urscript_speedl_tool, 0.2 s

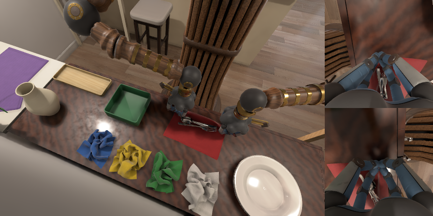R 96 727 375, -6 100 3, 96 4 26, 3, tips 0 -10 176, 10 0 176, 2 12 176, -12 -1 176. L 338 724 260, 7 100 -2, 44 -5 -90, 4, tips 0 9 182, 7 -2 182, 0 -14 179, -11 1 178. Base. Camera 745, 2 88 47, 100 -2 0

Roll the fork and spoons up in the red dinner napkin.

speedl(in_tool([0.002, -0.001, -0.026, 0.00, 0.00, 0.00]), a=5) # right
rq_move(254) # right
set_thumb([0.000, 0.000, 0.000]) # right
set_index([0.000, 0.000, 0.000]) # right
set_middle([0.000, 0.000, 0.000]) # right
set_ring([0.000, 0.000, 0.000]) # right
speedl(in_tool([0.000, 0.002, -0.028, 0.00, 0.00, 0.00]), a=5) # left
rq_move(255) # left
set_thumb([0.000, 0.000, 0.000]) # left
set_index([0.000, 0.000, 0.000]) # left
set_middle([0.000, 0.000, 0.000]) # left
set_ring([0.000, 0.000, 0.000]) # left
set_base([0.000, 0.000, 0.00])
